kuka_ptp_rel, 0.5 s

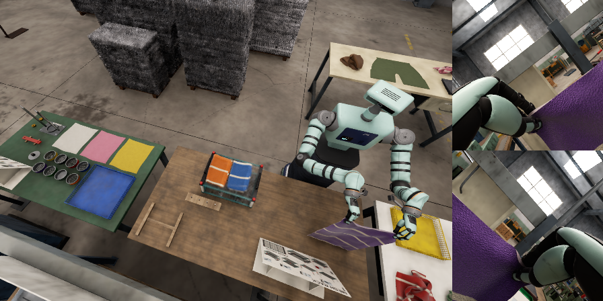R joints 68 27 -30 92 36 -93 74, 656 -92 1227, 58 0 -81, 81 0 58, 0, tips 14 31 106, 16 43 106, 3 42 105. L joints 60 21 -11 94 38 -84 56, 658 119 1228, 57 -21 -80, -81 1 -58, 0, tips 14 -32 105, 18 -44 106, 2 -39 105. Torso joints 316. Base. Camera 999 -609 2125, -51 -14 -85, -29 96 2

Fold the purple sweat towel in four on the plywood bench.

R: PTP_REL {A1 -4.17, A2 -1.69, A3 2.23, A4 5.99, A5 5.69, A6 -10.21, A7 2.76}
L: PTP_REL {A1 -3.88, A2 -1.56, A3 1.18, A4 6.13, A5 5.13, A6 -10.99, A7 4.35}
L: GRIP(0.3)
